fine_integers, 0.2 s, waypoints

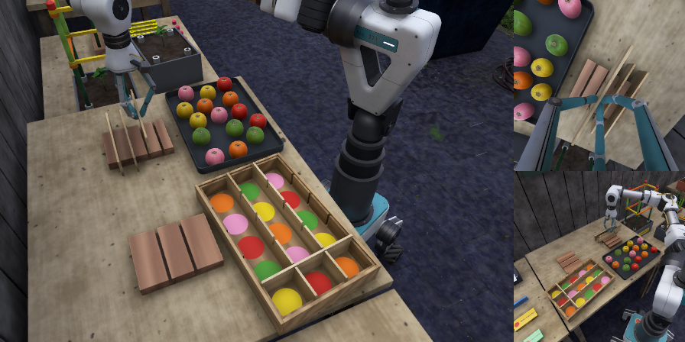R 555 -410 116, 1 0 -100, 92 -38 0, 0, tips 0 -9 198, 4 3 198, -3 3 199. Base. Camera 908 401 736, -50 -50 -71, -71 70 1
55486,-40959,11634,26136,17431,100,0,0,-908,19848,437,330,19830,-316,319,19855,0,0,0

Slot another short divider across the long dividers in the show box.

54987,-35013,13480,27481,15203,-41,2622,0,1088,19071,-1923,-1141,18549,2139,-1270,18473,-2,19,-1
